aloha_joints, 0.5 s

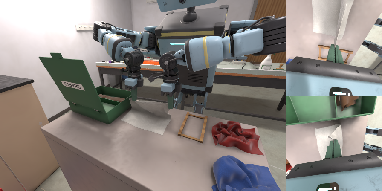R joints 135 38 -121 120 93 -71 161, 424 -189 102, 0 -8 -100, -99 -11 1, 2. L joints 123 13 -106 104 94 -78 -1, 422 14 102, 0 6 -100, -100 1 0, 2. Torso joints 419. Base. Camera 943 169 420, -78 -45 -44, -48 88 -5
[2.148, 0.223, -1.842, 1.811, 1.643, -1.370, -0.020, 0.02, 2.352, 0.671, -2.108, 2.088, 1.629, -1.247, 2.802, 0.02, 0.419, 0.000, 0.000, 0.000]

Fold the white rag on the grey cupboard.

[2.101, 0.197, -1.861, 1.706, 1.612, -1.352, -0.090, 0.03, 2.295, 0.652, -2.120, 1.997, 1.598, -1.220, 2.748, 0.02, 0.418, 0.000, 0.000, 0.000]
